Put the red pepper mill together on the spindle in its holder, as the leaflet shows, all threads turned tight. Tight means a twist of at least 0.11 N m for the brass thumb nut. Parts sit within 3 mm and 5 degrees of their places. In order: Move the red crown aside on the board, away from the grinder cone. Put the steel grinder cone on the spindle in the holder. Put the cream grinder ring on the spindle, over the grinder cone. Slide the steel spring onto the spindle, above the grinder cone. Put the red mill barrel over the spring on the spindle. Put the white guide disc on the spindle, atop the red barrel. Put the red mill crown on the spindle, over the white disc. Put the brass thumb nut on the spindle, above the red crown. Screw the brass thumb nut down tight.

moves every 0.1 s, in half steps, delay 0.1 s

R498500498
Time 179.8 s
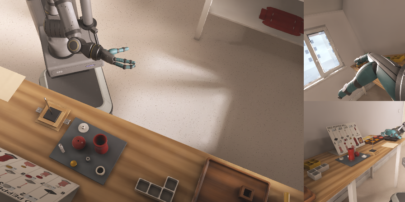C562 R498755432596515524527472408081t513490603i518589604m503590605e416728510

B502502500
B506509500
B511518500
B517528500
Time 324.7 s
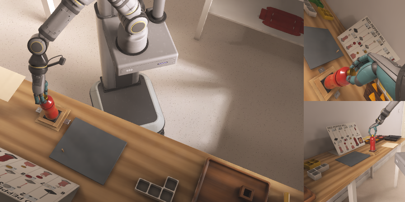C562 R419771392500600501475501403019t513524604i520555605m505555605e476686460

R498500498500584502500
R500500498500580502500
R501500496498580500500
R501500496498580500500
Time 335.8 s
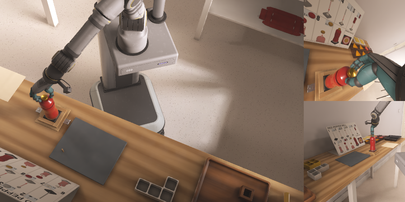C562 R419772392501600501410502457030t513518605i520560606m506561606e492685450

R498494500500416502500
R496494499498430502500
R498494498498446500500
R498496498498466500500
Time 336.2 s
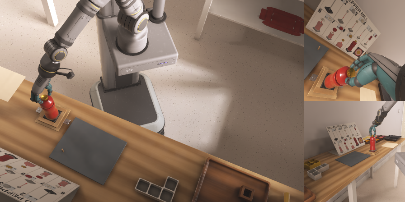C562 R419771392500600501434500425030t513518605i520560606m506561606e485684457

hold
hold
Rt500503500i500498500m500498500
Rt500507500i500494500m500494500
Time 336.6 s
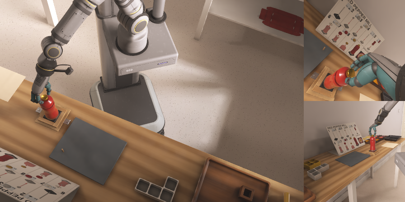C562 R419771392500600500442500418030t513518605i520560606m506561606e482684459

hold
Rt500503500i500497500
Rt501509497i500496498m500496498
Rt501517494i499492497m499493496
Rt502519493i499492497m499492496
R500498498t502519493i499491497m500492496
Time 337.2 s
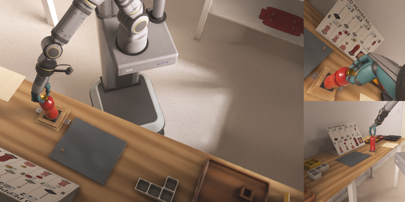C562 R419771392500600500442500418018t513525604i520555605m505555605e482684459

Rt502522491i498488496m500490496
Rt502523491m500489496
hold
Rt502522492
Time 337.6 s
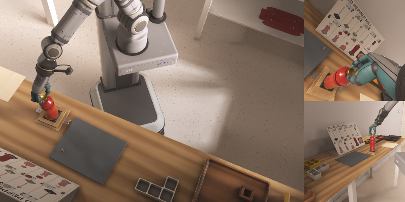C562 R418771392500600500442500418017t513526604i520555605m505555605e482684459

Rt502520493i498489497m500490496
R500498498500508500500t501519493i499490497m500491496
R500498498500522500500t501518494
R500498498500532500500t501517494i499491497m499492497
R502498498500538500500t502516495i498492498
R500498500500538500500
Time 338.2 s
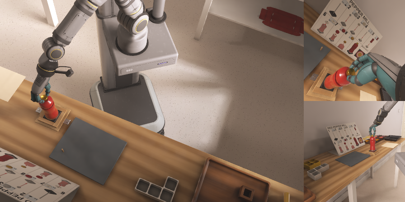C562 R419771392500600500434500425017t512525604i521554605m506555605e484684458

R500498500500540500500t504515495
R500500500500540500500i499493498m500493497
R500500498500540500500t504515495
R500498498500540500500
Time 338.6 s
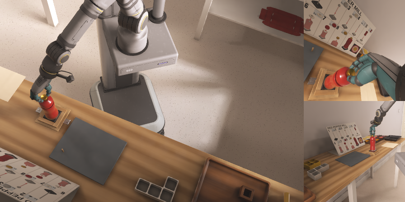C562 R419771392500600500417500444017t511525604i520554605m505555605e489684453

R500498498500540502500
R500498498500540502500t505516495i498492498m500492497
R498498498500540500500
R498498500500540500500
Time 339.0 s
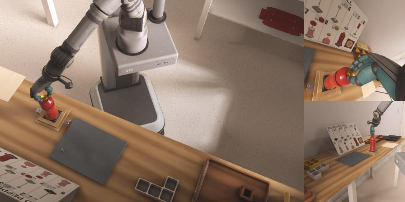C562 R419771392500600500407500464017t511525604i520554605m505555605e493685449

R498498500500540500500
R500498498500530502500
R500498498
hold
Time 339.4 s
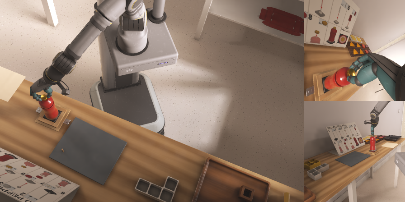C562 R419771392500600500401500485017t511525604i520554605m506556605e496687444

R500498500500502500500
Rt506515495m499493497
hold
R500498500500508500500
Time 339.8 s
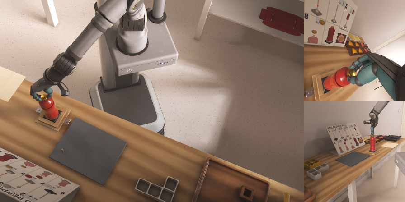C562 R418771392499600500401499486017t511525604i520554605m505556605e496687444

R500498500500520500500
R500498498500528500500
R500498498500532500500
R500498500500534500500
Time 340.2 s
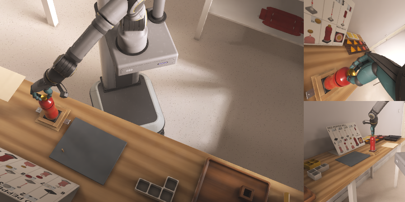C562 R419771392499600500400499494017t512525604i520554605m505555605e497688442

R500498500500534500500
R500498500500526500500
hold
hold
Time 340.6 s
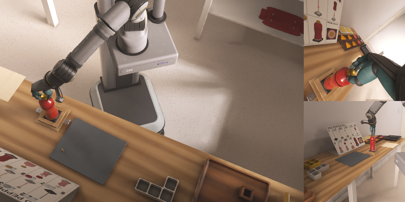C562 R418771392499600500401500513017t512525604i520554605m505555605e498690438

hold
R500498500500510500500
R500498500500520500500
R500498500500526500500e496512483
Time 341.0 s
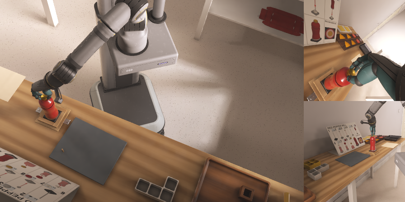C562 R418771392500600499401500516017t511525604i520554605m505555605e498690438

R500498498500528500500
Rt507516495i498491497m500493498
hold
hold
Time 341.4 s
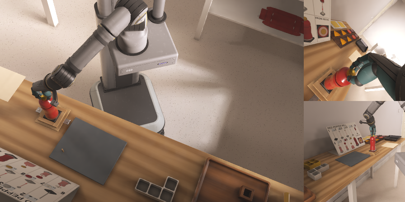C562 R418771392499600499405500530017t511525604i520554605m505555605e498692435

hold
Rt504508498i499496499m500496499
Rt500501500i501500500m499500500
Rt500499500i500501500m500501500
Rt500499500i500502500m500502500
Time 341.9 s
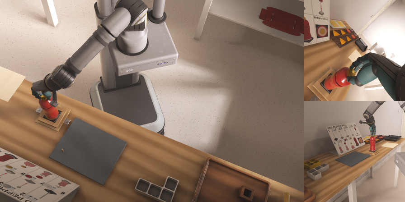C562 R418771392499600499405500531020t510523604i520555605m505557605e498692435

R500500500t501498500i499502500m500502500
Rt501498500i500503500m500503500
Rt502495500i500504500m500503500
hold
hold
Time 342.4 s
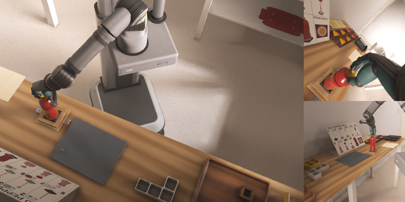C562 R418771392499600499405500531026t511520604i520559605m505560605e498693435

Ri500501500
Rm501501500
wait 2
R500482500t500496500i500505500m500504500
R502462500m500504500
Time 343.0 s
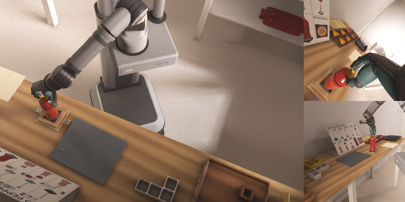C562 R418771392499600499405500532031t512517604i520561605m506561605e498693435

R503438503
R512426511i500501500
R532428532t501494500i500505500m500506500
R552440551
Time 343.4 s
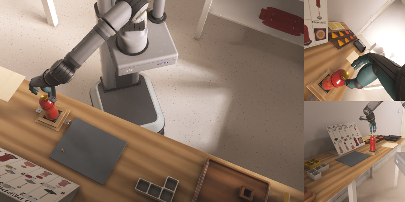C562 R420760393499600499405500531039t512514604i520566606m506566606e499688442

R557460556502502498500
R547476545t500498500
R529490527
hold
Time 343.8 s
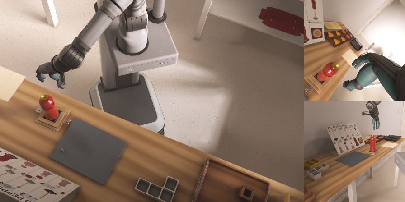C562 R428753402500600500405500532049t513508604i520570606m506571606e500682456

hold
R500500500500500500500
hold
hold
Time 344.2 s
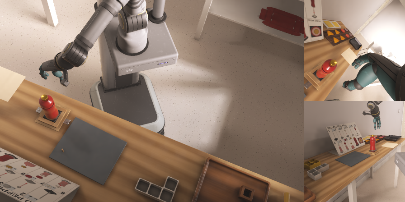C562 R429753403500600500405500532050t513508604i520570606m506571605e499682457

hold
hold
hold
hold
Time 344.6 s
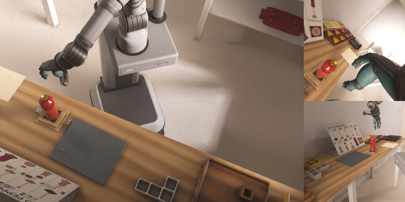C562 R429753403500600500405500532050t513508604i520570606m506571605e499682457

hold
hold
hold
hold
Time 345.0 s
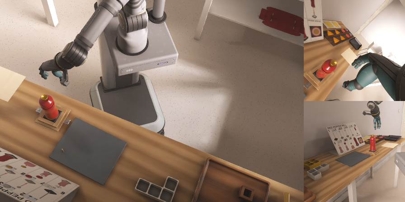C562 R429753403500600500405500532050t513508604i520570606m506571606e499682457

done
